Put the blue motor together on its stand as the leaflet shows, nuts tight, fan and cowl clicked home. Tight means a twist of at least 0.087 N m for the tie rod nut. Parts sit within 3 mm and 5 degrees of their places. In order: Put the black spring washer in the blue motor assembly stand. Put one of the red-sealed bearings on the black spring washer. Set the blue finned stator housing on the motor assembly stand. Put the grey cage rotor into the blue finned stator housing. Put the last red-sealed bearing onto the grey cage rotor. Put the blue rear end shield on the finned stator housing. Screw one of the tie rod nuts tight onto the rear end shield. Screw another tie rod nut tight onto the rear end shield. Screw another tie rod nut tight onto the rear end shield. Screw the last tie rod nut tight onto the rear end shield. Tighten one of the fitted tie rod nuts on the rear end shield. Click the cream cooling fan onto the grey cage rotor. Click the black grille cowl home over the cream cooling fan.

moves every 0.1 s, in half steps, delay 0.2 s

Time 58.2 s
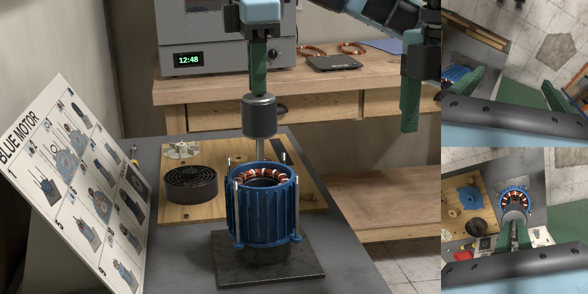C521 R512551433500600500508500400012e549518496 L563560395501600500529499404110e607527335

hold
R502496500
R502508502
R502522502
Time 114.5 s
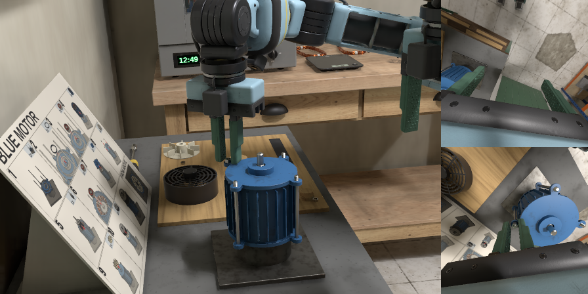C521 R500581444500600500596500474017e540536508 L563560395500600500529499404110e607527335

R500500500500388500500e500502502
R500500500500388500500
R500498500500406500500
R500500500500450500500
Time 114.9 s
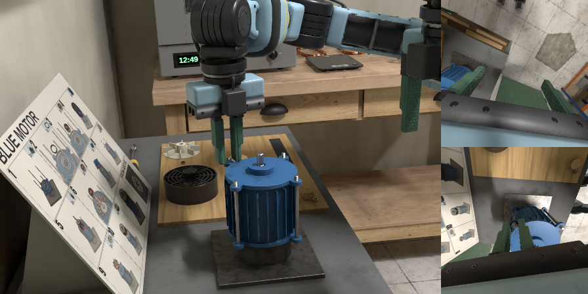C521 R500581443500600499584500554017e540537508 L563560395501600500529499404110e606528335

R500502500500484500500
hold
hold
hold
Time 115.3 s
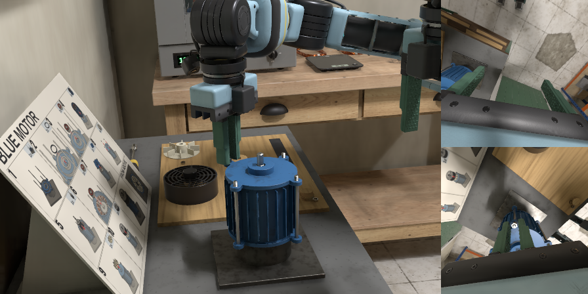C521 R500581443500600499561500579017e540538508 L563560395500600500529499404110e606527335

hold
hold
R500502500
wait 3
R500500500500500500484
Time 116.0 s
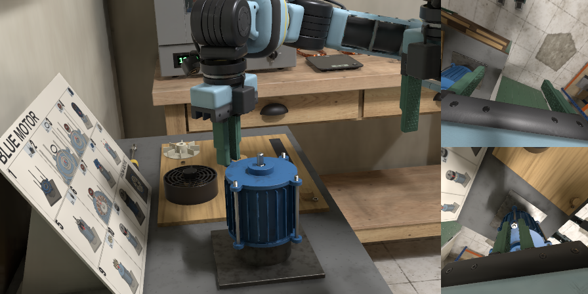C521 R500581443500600499562500579017e540538508 L563560395501600500529499404110e606527335

hold
hold
hold
R500500500500518500500
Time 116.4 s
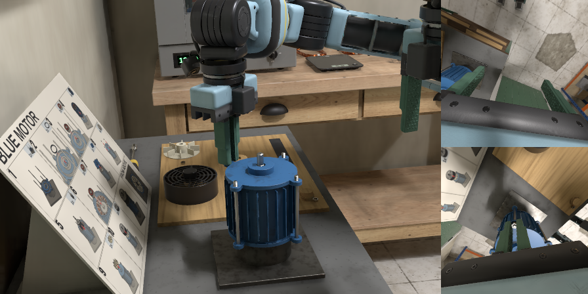C521 R500581443500600499562500579009e540538508 L563560395501600500529499404110e606527335

R500500500500560500500e502490500
R500500500500596500500
R500500500500608500500
R500500500500610500500e502492498
